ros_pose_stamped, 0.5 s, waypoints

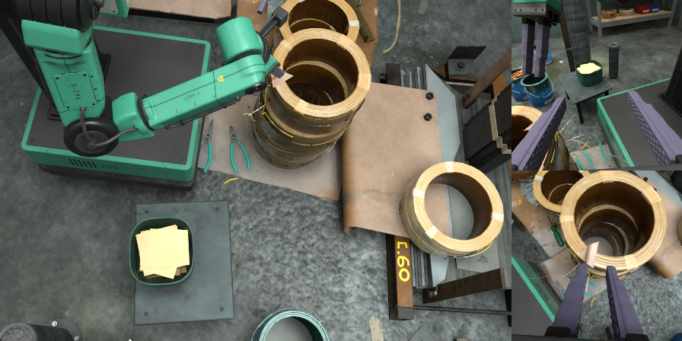R 387 -38 520, 34 36 -87, 73 -68 0, 24. L 300 117 533, -29 -91 -31, -96 29 2, 80. Camera 333 -610 1432, 4 34 -94, 99 10 8
right_pose: {position: {x: 0.3865, y: -0.0376, z: 0.5203}, orientation: {x: -0.886, y: -0.387, z: -0.235, w: 0.100}}
right_gripper: {position: 0.0235}
left_pose: {position: {x: 0.3000, y: 0.1170, z: 0.5329}, orientation: {x: 0.486, y: -0.647, z: 0.342, w: 0.478}}
left_gripper: {position: 0.0800}

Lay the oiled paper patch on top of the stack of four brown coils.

right_pose: {position: {x: 0.3857, y: -0.0415, z: 0.5233}, orientation: {x: -0.887, y: -0.387, z: -0.234, w: 0.100}}
left_pose: {position: {x: 0.3001, y: 0.1170, z: 0.5329}, orientation: {x: 0.486, y: -0.648, z: 0.342, w: 0.477}}
